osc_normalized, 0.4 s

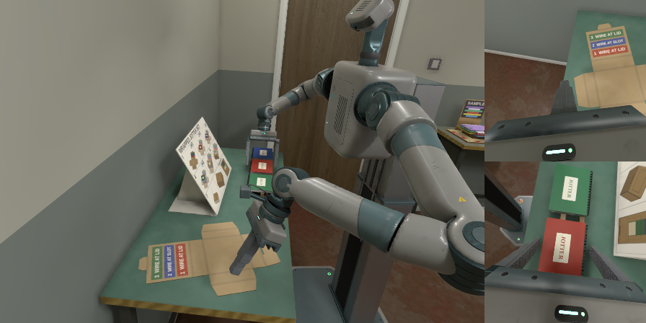R 327 -337 43, 7 45 -89, 99 -16 0, 128. L 492 446 124, 45 8 -89, 17 -99 0, 0. Base. Camera 540 1001 670, -8 -91 -42, -100 6 5

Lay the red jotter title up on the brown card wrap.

[0.001, -0.005, 0.003, 0.000, 0.000, 0.000, -0.59, 0.000, 0.000, 0.000, 0.000, 0.000, 0.000, 1.00, 0.000, 0.000, 0.000]
